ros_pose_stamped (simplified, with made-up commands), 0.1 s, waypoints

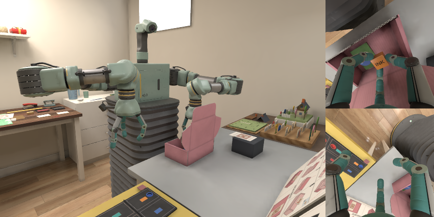R 342 -288 967, 0 0 -100, -32 95 0, 91, tips 0 -78 146, 37 22 147, -32 21 146. L 350 79 891, 0 0 -100, -9 100 0, 33, tips 0 23 145, 22 -12 146, -23 -13 146. Base. Camera 945 -629 1236, -74 63 -22, 64 76 1
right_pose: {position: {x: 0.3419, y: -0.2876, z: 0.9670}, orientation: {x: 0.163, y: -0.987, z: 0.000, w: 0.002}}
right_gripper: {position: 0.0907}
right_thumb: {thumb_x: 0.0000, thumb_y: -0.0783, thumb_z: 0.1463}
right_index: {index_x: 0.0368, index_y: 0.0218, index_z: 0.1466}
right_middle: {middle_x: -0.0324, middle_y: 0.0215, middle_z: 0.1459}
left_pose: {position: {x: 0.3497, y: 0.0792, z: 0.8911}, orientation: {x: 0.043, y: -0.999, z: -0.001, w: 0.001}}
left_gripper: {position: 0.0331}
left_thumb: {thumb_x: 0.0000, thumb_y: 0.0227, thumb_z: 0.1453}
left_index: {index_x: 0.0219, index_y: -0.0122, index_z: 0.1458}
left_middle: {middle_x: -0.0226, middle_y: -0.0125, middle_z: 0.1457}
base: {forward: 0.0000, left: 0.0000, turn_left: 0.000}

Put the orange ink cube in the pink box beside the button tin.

right_pose: {position: {x: 0.3423, y: -0.2878, z: 0.9669}, orientation: {x: 0.163, y: -0.987, z: 0.001, w: 0.002}}
right_gripper: {position: 0.0915}
right_thumb: {thumb_x: 0.0000, thumb_y: -0.0788, thumb_z: 0.1458}
right_middle: {middle_x: -0.0319, middle_y: 0.0210, middle_z: 0.1457}
left_pose: {position: {x: 0.3528, y: 0.0796, z: 0.8312}, orientation: {x: 0.046, y: -0.999, z: 0.000, w: 0.000}}
left_gripper: {position: 0.0189}
left_thumb: {thumb_x: 0.0000, thumb_y: 0.0136, thumb_z: 0.1411}
left_index: {index_x: 0.0060, index_y: -0.0055, index_z: 0.1387}
left_middle: {middle_x: -0.0058, middle_y: -0.0061, middle_z: 0.1387}
base: {forward: 0.0001, left: 0.0004, turn_left: 0.000}
